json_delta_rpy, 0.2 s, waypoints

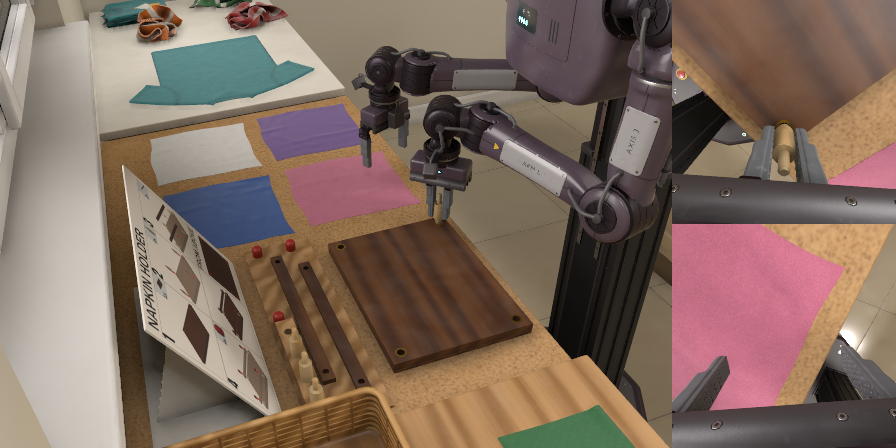R 270 -339 61, 0 0 -100, -90 -43 0, 110. L 257 -83 54, 0 0 -100, 71 -71 0, 19. Base. Camera 763 900 814, -23 -78 -58, -95 32 -5

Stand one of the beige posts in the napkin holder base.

{"right": {"position": {"x": 0.2, "y": 0.3, "z": 0.1}}, "left": {"position": {"x": 0.4, "y": 0.7, "z": -5.9}, "grip": 0.00}, "base": {"forward": -0.5, "left": 0.1, "turn_left": 0.0}}
